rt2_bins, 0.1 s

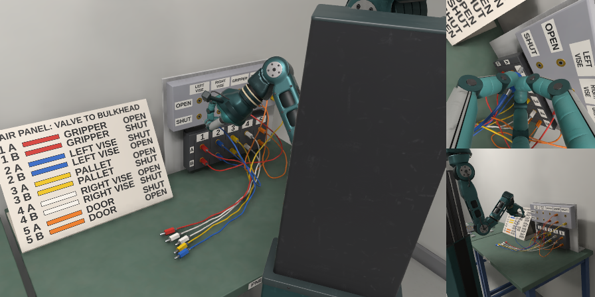R 273 363 255, 41 69 -60, 90 -18 40, 0, tips 0 -12 150, 0 0 146, -10 6 151. Base. Camera -675 63 739, 83 23 -50, 29 -96 5

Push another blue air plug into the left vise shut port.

0 140 133 124 127 128 115 233 128 130 126 126 126 125 130 127 125 128 128 128
